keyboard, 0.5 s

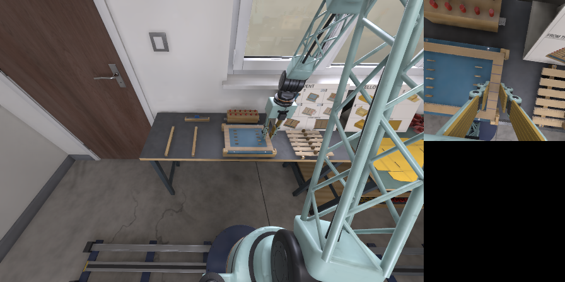R 344 642 583, 0 100 -1, 100 0 -1, 29. Base. Head 0 50. Camera 707, 0 77 64, 100 0 0

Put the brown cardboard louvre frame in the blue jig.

> z10
